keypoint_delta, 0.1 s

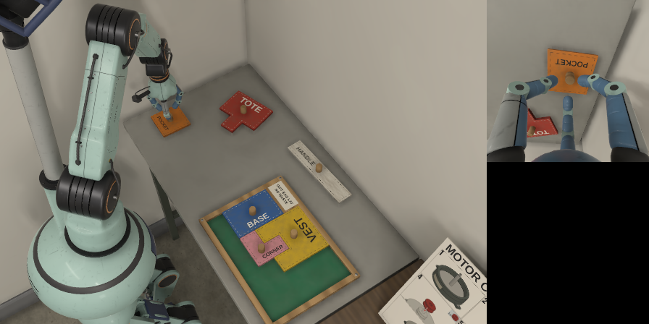R -302 1358 1181, 0 100 0, -14 0 99, 37, tips 0 -27 147, 23 13 146, -23 13 146. Base. Camera 1425, -4 81 58, 100 4 0

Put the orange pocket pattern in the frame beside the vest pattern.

R499507501499501502499500502t500499500i500500500m500500500 B500500500
